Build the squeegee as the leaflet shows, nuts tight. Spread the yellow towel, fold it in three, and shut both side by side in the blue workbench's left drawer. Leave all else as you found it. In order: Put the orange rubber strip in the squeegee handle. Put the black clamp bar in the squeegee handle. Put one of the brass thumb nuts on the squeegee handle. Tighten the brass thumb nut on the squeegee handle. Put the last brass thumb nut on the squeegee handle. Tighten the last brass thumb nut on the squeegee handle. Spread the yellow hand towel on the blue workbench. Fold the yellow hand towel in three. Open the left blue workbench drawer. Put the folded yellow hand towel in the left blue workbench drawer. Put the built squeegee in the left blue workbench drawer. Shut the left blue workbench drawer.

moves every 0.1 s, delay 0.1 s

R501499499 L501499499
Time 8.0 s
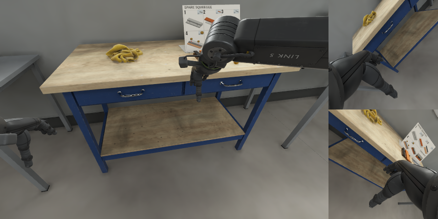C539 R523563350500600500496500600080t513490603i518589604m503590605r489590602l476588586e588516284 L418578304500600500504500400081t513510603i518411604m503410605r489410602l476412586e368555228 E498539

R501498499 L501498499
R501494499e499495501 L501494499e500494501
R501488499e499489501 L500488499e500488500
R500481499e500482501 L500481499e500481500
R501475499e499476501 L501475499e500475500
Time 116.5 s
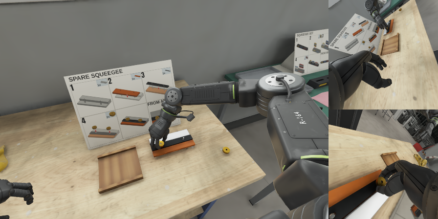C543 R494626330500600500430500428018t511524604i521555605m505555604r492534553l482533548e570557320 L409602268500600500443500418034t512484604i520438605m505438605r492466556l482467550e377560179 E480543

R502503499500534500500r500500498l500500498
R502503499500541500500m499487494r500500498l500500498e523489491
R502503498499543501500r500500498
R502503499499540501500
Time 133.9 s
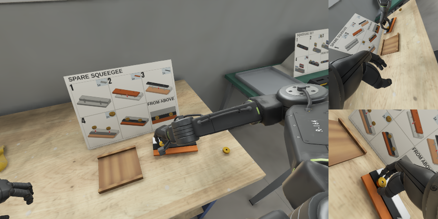C543 R496626329500600500442500582026t507520604i521558605m503561605r492535549l481534544e582561314 L409602268500600500443500418034t512484604i520438605m505438605r492466556l482467550e377560178 E480543

Rt503499501l501498503
Rr500499504l501499503
Rt502501500i500499500
Rt501500500r500500502
R501497499t501498500i500501500m500501500l500500501
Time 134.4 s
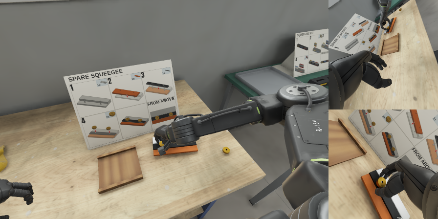C543 R496625329500600500442500582034t512516605i520563606m505563605r492534555l482533549e582560314 L409602268500600500443500418034t512484604i520438605m505438605r492466556l482467550e377560178 E480543

R501485499t500496500i500504500m500504500l500500501
R504473500499498500500
R519470500497488500500t500497500
R538476501496478500500
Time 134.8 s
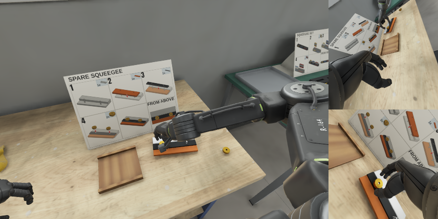C543 R496620329500600500441500581040t512513605i520566606m505566605r492534555l482533550e583559313 L409602268500600500443500418034t512484604i520438605m505438605r492466556l482467550e377560178 E480543

R557487500496473501500
R569496499496474501500
R575503497497477501500
R576507496499479500500
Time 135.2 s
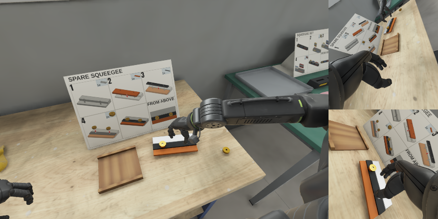C543 R514616329501600495421504561042t512512605i520566606m505567605r492534555l482533550e600554301 L409602268500600500443500418034t512484604i520438605m505438605r492466556l482467550e377560178 E480543

R576509495500480500500
R575510494501481500500
R575511493502480500500
R574511492502480501500e518506449
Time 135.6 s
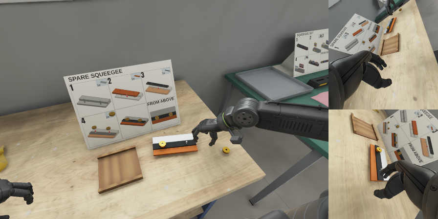C543 R535619328502600495410504544042t512512605i520566606m505567605r492534555l482533550e615555280 L409602268500600500443500418034t512484604i520438605m505438605r492466556l482467550e377560178 E480543

R566510493503481502500
R554507495503484503500
R535505497502489502500
hold
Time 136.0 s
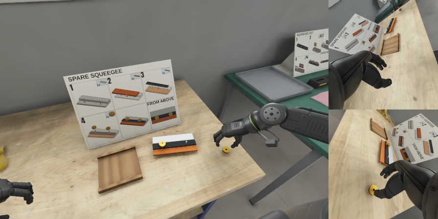C543 R558622327500600500403500523042t512512605i520566606m505567605r492534555l482533550e620557266 L409602268500600500443500418034t512484604i520438605m505438605r492466556l482467550e377560179 E480543

hold
R502500499
hold
hold
R500506499
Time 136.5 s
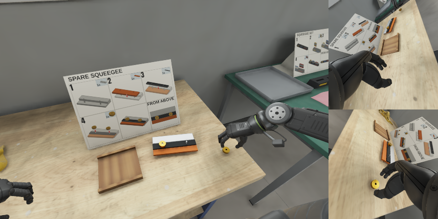C543 R561623327500600500402500520042t512512605i520566606m505567605r492534555l482533550e620557264 L409602268500600500443500418034t512484604i520438605m505438605r492466556l482467550e377560179 E480543

R499513500
R499517500
R499517501
R500516500
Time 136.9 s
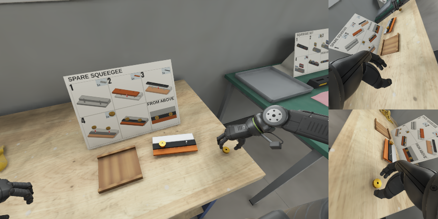C543 R561627327500600500402500520042t512512605i520566606m505567605r492534555l482533550e620557265 L409602268500600500443500418034t512484604i520438605m505438605r492466556l482467550e377560179 E480543

R500515499
hold
R500505499
hold
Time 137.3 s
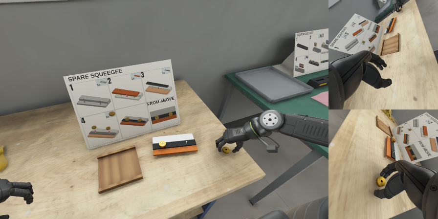C543 R561631327500600500402500520042t512512605i520566606m505567605r492534555l482533550e619557268 L409602268500600500443500418034t512484604i520438605m505438605r492466556l482467550e377560179 E480543

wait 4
R499499499
hold
hold
hold
Rt500504500i500497500m500497500
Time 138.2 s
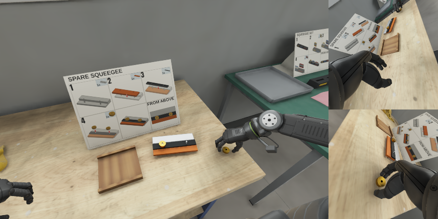C543 R561631327500600500402500520042t512512605i520566606m505567605r492534555l482533550e619557268 L409602268500600500443500418034t512484604i520438605m505438605r492466556l482467550e377560179 E480543

Rt500506500i500494500m500495500
Rm500495500
Rt500505500i500494500m500495500
Rt500505500i500494500m500495500
Rt500505500i500493500m500495500
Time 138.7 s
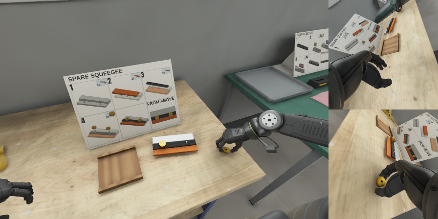C543 R561631327500600500402500520032t512517605i520561606m505562605r492534555l482533550e619557268 L409602268500600500443500418034t512484604i520438605m505438605r492466556l482467550e377560179 E480543

Rt500505500i500493500m500495500
Rt500503500i500498500m500495500
Rt500500499i499499499m500494500
Rt501504499i499495499m500498499
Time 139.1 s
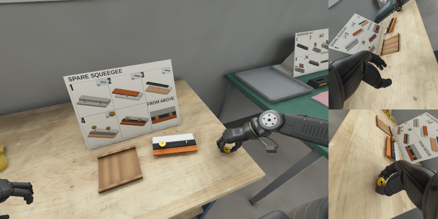C543 R561631327500600500402500520022t512521605i521555606m505556606r492534555l482533550e619557268 L409602268500600500443500418034t512484604i520438605m505438605r492466556l482467550e377560179 E480543

Rt501510498i499493498m500498498r500500499l500500499
Rt501512497m500498498r500500497l501500498
hold
Ri499494499m500497499l501501498
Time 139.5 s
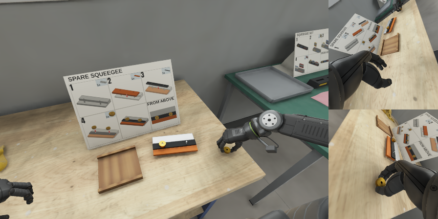C543 R561631327500600500402500520021t512521605i520554606m505555605r492534555l482533549e619557268 L409602268500600500443500418034t512484604i520438605m505438605r492466556l482467550e377560179 E480543

Rt501510498m500496499r500500498l501500498
Ri499493498r500500498
Rr500500498l500500498
Rt501511498r500500498l500500498
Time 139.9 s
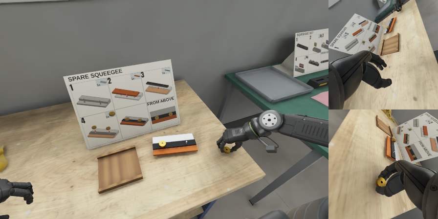C543 R561631327500600500402500520021t512522604i521555606m506556605r492534552l483533547e619557268 L409602268500600500443500418034t512484604i520438605m505438605r492466556l482467550e377560179 E480543

Rr500500498
R500492499t501512497m499496498r500500498l500500498
R500479499r500501498
R497471499500494500500t502512497i498493498l500501499
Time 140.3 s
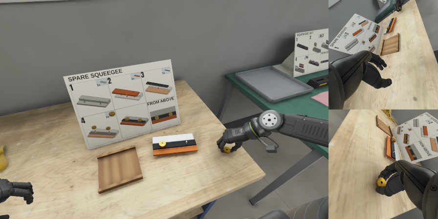C543 R561631327500600500402500520020t512521605i521554606m505555605r492534549l482533544e619557268 L409602268500600500443500418034t512484604i520438605m505438605r492466556l482467550e377560179 E480543

R493472499500482500500t502512497m500495498
R486479500499471500500t502513497i498492498r499501499
R479485501498463499500i499492498l500501499
R472490502497460499500
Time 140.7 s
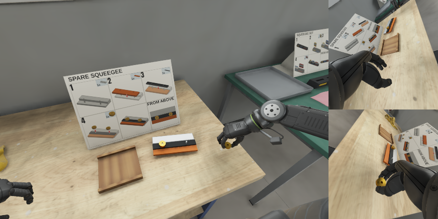C543 R559623327500600500400500509020t512522605i520554606m505555605r492535548l482534543e619556269 L409602269500600500443500418034t512484604i520438605m505438605r492466556l482467550e377560179 E480543

R468492503496459500500r500501499
R466494503496459500500e470491557
R466495503496459501500e465491557
R467495504496459501500e461491554
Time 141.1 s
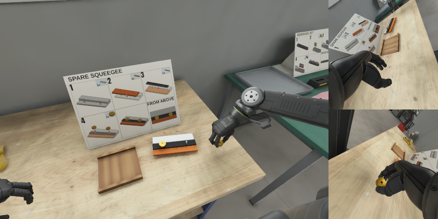C543 R549620328502600496409500460020t512522605i521554606m505555605r491536547l482535542e612555286 L409602268500600500443500418034t512484604i520438605m505438605r492466556l482467550e377560178 E480543

R468495504496460501500e456493550
R468495505496459502500e451485548
R469496504497459502500e443471547
R471495504498459503500e435457543
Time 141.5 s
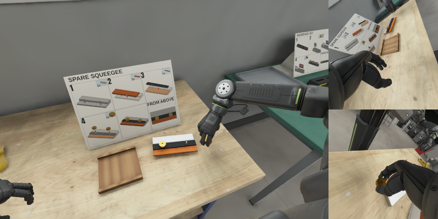C543 R539619329503600493437496423020t512522605i521554606m505555605r491536547l482535542e598552303 L409602268500600500443500418034t512484604i520438605m505438605r492466556l482467550e377560178 E480543

R473494504499460503500e429451536
R475495503501460503500e429453527
R476496501503460503500e433464520
R475498498505462504500e446476513
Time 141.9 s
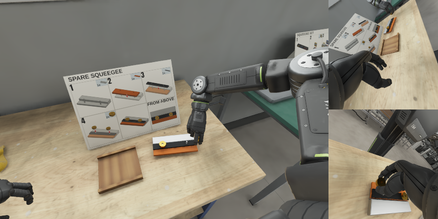C543 R529618330503600492478492403020t512522605i521554606m505555605r491536547l482535542e577538315 L409602268500600500443500418034t512484604i520438605m505438605r492466556l482467550e377560178 E480543

R474500495506465504500e460489509
R477501494506473503500
R486500495504483502500
hold
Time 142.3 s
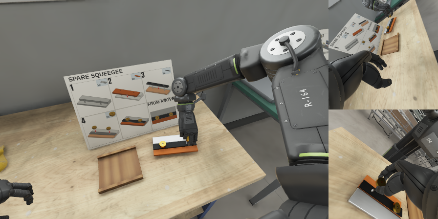C543 R521618330501600498518498402020t512522605i521554606m505555605r491536547l482535542e562532319 L409602268500600500443500418034t512484604i520438605m505438605r492466556l482467550e377560178 E480543

hold
hold
hold
hold
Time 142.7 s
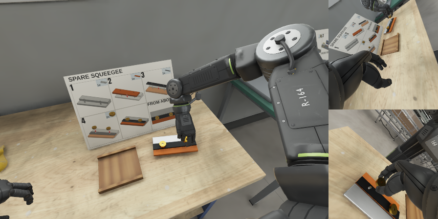C543 R519618329500600500525500403020t512522605i521554606m505555605r491536547l482535542e560531319 L409602268500600500443500418034t512484604i520438605m505438605r492466556l482467550e377560178 E480543

hold
R501500499
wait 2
R504504504
R506508509
R506512510
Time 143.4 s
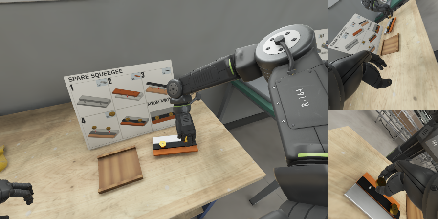C543 R520618330500600500525500403020t512522605i521554606m505555605r491536547l482535542e561532319 L409602268500600500443500418034t512484604i520438605m505438605r492466556l482467550e377560178 E480543

R505512507
R503508503
hold
hold
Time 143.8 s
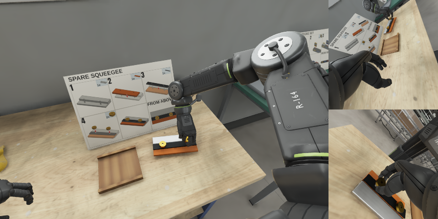C543 R521622332500600500525500403020t512522605i521554606m505555605r491536547l482535542e560535320 L409602268500600500443500418034t512484604i520438605m505438605r492466556l482467550e377560178 E480543

hold
R500500500
R499500501
R499502500
R500505500
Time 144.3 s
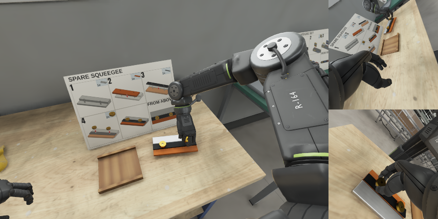C543 R521622333500600500525500403020t512522605i521554606m505555605r491536547l482535542e560535320 L409602268500600500443500418034t512484604i520438605m505438605r492466556l482467550e377560178 E480543

R501507499e501510502
R501508499e503512502
R501506499
hold
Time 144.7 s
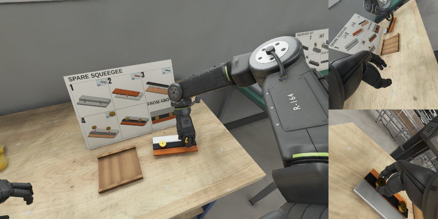C543 R520624333500600500525500403020t512522605i521554606m505555605r491536547l482535542e560537320 L409602268500600500443500418034t512484604i520438605m505438605r492466556l482467550e377560178 E480543

hold
hold
R501500499500511500500
R501500498500524500500t500513496m500496499
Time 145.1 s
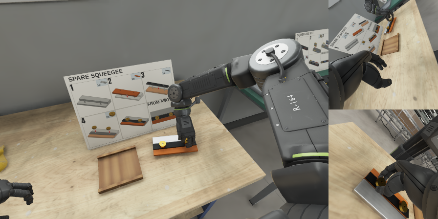C543 R520625333500600500525500403020t512522605i521554606m505555605r491536547l482535542e561538321 L409602268500600500443500418034t512484604i520438605m505438605r492466556l482467550e377560178 E480543

R501500498500542500500e536516493
R501500498500556501500e554525486
R501499498499565501500e565530478
R501499498499569501500e567533471
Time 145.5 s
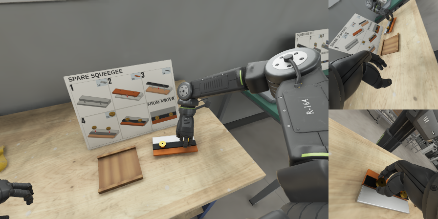C543 R520625332500600500478500402020t511521604i521553606m505555605r491536547l482535542e570542318 L409602268500600500443500418034t512484604i520438605m505438605r492466556l482467550e377560178 E480543

R500499499499570501500t503514497
R500499499500569501500
R499499499500565502500t505514497
R499499499500559502500e538507469
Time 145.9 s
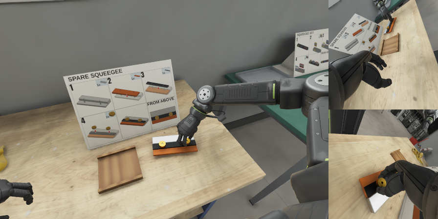C543 R520625332501600500416501446020t510522604i521553606m505556605r491536547l482535542e590550309 L409602268500600500443500418034t512484604i520438605m505438605r492466556l482467550e377560178 E480543

R500499500500551502500
R500499500500543501500e523507479
R500499499500536501500
R499499499500532501500
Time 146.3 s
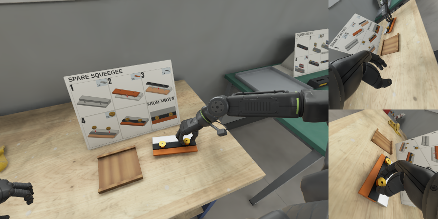C543 R520625333500600500400500499020t511522604i521553606m505556605r491536547l482535542e600552300 L409602268500600500443500418034t512484604i520438605m505438605r492466556l482467550e377560178 E480543

R500499499501529501500
R500499500501528501500
R500499500501528501500t505513497m500495499
R500499500500529501500
